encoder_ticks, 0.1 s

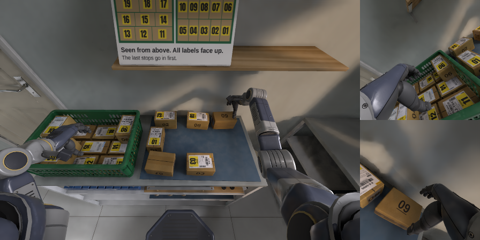R joints 25 52 -27 46 28 -58 -10, 694 -316 152, 0 1 -100, 100 4 0, 96, tips 15 -9 124, 21 102 125, 4 103 125, -12 102 122, -28 102 104. L joints 107 27 -64 124 51 -83 -17, 389 390 278, 25 0 -97, -97 -1 -25, 77, tips 15 -1 125, 21 -93 125, 4 -93 125, -13 -93 121, -27 -94 107. Torso joints 651. Base. Head 0 50. Camera 111 5 748, 64 0 -77, 0 -100 0
2336,2644,1742,2572,2363,1388,1934,96,15,-9,124,21,102,125,4,103,125,-12,102,122,-28,102,104,3269,2356,1323,3458,2624,1108,1857,77,15,-1,125,21,-93,125,4,-93,125,-13,-93,121,-27,-94,107,651,0,0,2048,2048,2616

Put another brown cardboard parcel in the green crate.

2337,2645,1743,2571,2363,1388,1933,96,15,-9,124,21,101,126,4,103,125,-12,102,122,-28,102,103,3269,2355,1322,3460,2623,1107,1858,77,15,-1,124,21,-93,125,4,-93,125,-13,-93,121,-27,-94,107,651,0,0,2048,2048,2616
